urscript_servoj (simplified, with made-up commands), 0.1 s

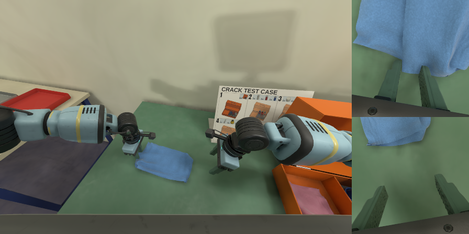R joints 92 53 -87 131 76 -73 2, 360 -148 94, 7 27 -96, 97 -23 0, 70. L joints 105 38 -113 104 -96 68 149, 441 187 14, -3 1 -100, -99 16 3, 27. Torso joints 476. Base. Head 0 44. Camera 147 0 550, 72 0 -69, 0 -100 0
right: servoj([1.5970, 0.9181, -1.5231, 2.2825, 1.3247, -1.2710, 0.0294])
right: rq_move(92)
left: servoj([1.8383, 0.6591, -1.9750, 1.8192, -1.6827, 1.1917, 2.5949])
left: rq_move(192)
set_torso([0.476])
set_base([0.000, 0.000, 0.0000])
set_head([0.0014, 0.7687])

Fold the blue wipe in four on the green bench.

right: servoj([1.5977, 0.9176, -1.5225, 2.2816, 1.3256, -1.2715, 0.0291])
left: servoj([1.8349, 0.6594, -1.9766, 1.8172, -1.6822, 1.1908, 2.5929])
set_head([0.0014, 0.7702])
